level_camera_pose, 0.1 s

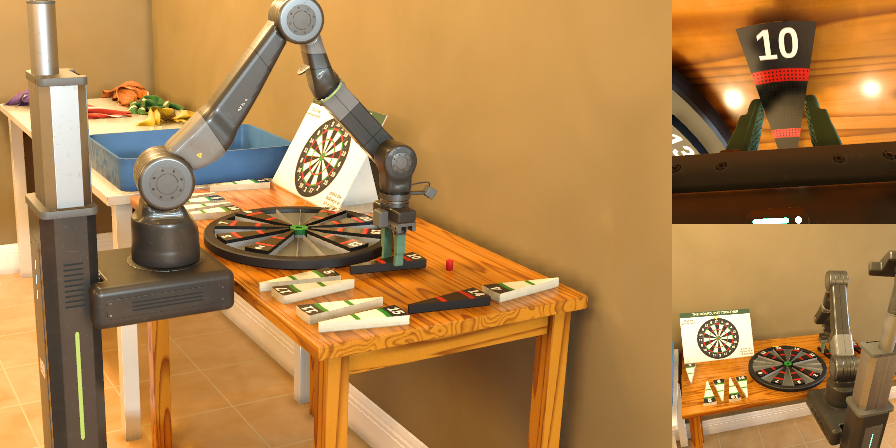R 139 667 2064, 0 100 0, 47 0 -88, 40. Base. Camera 700, 1 28 96, 100 -2 0
R535667766500600500547500412040 B500500500

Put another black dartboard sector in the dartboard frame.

R534660766500600500543500410030
